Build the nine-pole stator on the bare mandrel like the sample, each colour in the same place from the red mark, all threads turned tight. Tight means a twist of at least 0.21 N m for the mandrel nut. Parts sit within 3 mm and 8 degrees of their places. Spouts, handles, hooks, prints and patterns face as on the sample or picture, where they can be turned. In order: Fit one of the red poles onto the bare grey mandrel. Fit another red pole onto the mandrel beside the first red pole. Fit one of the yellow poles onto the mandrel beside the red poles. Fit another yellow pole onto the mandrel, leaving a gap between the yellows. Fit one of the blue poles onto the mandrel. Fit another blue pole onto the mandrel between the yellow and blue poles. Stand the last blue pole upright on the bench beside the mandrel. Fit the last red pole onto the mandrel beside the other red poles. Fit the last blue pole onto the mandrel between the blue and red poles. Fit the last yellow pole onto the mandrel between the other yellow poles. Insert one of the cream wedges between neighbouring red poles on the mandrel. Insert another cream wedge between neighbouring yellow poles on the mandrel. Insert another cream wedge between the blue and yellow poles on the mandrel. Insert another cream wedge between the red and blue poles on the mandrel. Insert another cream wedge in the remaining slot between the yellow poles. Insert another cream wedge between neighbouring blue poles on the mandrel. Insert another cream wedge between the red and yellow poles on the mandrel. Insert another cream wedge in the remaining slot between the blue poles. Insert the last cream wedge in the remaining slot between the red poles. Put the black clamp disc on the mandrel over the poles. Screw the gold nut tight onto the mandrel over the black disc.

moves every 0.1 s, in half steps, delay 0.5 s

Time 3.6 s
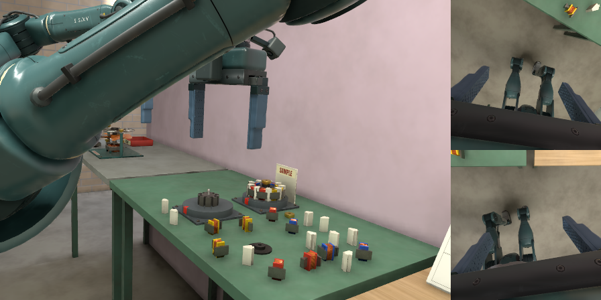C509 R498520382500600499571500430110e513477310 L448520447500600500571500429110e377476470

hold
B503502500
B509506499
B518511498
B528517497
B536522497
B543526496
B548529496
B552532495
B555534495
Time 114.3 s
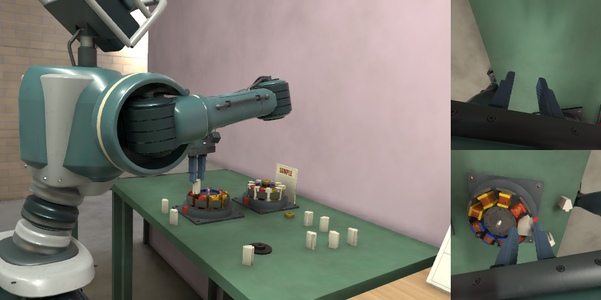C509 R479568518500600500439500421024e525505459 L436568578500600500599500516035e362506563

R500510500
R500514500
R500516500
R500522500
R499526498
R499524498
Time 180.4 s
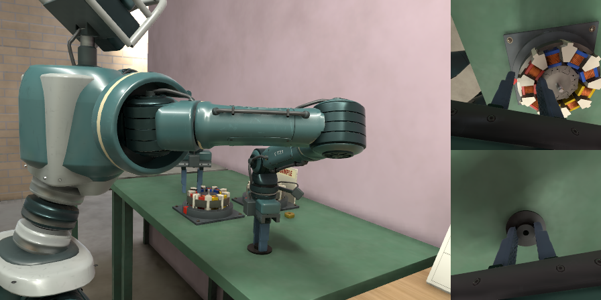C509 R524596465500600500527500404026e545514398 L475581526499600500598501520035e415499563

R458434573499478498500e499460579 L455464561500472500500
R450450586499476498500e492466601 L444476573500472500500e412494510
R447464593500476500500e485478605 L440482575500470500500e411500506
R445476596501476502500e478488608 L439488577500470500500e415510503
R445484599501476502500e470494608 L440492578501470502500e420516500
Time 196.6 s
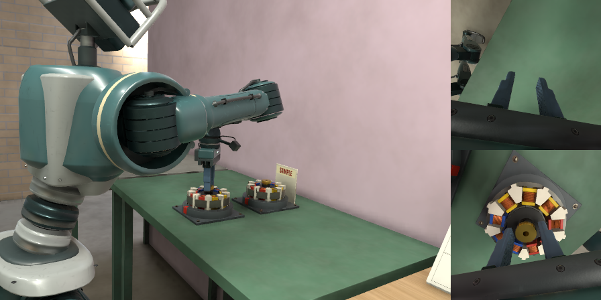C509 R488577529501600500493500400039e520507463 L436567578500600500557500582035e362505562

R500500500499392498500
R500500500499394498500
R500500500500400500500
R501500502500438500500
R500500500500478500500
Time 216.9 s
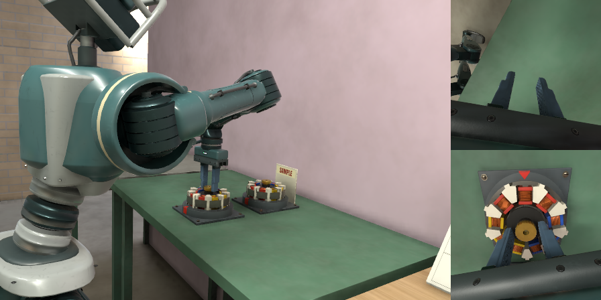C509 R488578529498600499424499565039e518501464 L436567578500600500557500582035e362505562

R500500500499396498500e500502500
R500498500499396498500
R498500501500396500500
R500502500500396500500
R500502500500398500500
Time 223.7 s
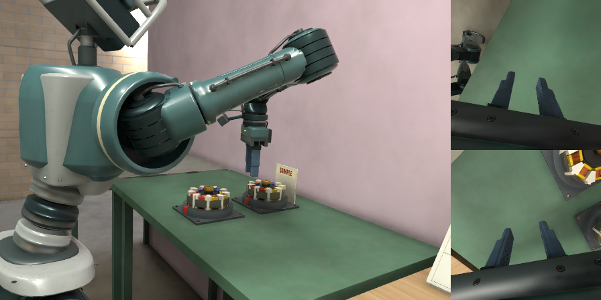C509 R518556492500600500480500598042e537484422 L436567578500600500557500582035e362504562

hold
hold
hold
hold
hold
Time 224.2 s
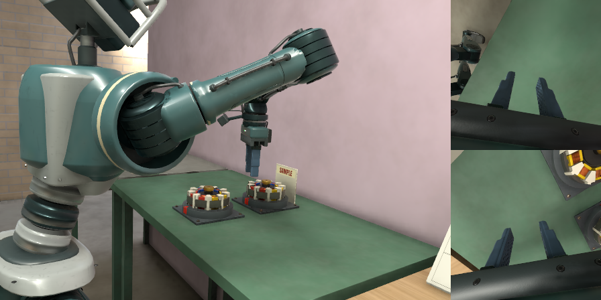C509 R518556492500600500480500598042e537484422 L436567578500600500557500582035e362504562

done
